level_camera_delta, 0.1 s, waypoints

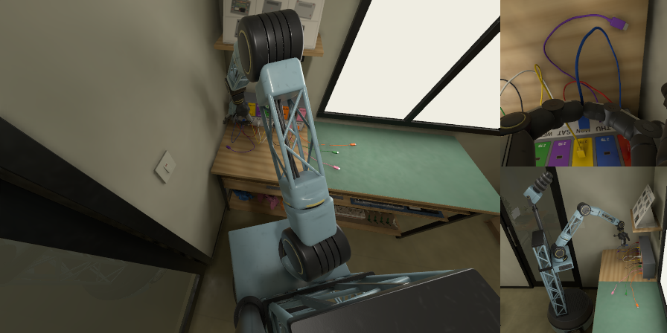R -50 693 817, 7 98 16, -92 0 39, 0, tips 0 -13 158, 30 109 168, 0 8 161, -30 109 168. Base. Camera 1625, 0 82 58, 100 0 0

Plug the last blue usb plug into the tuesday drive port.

R495500525501481500501t500505497i500500500m500491494r500500500 B500500500
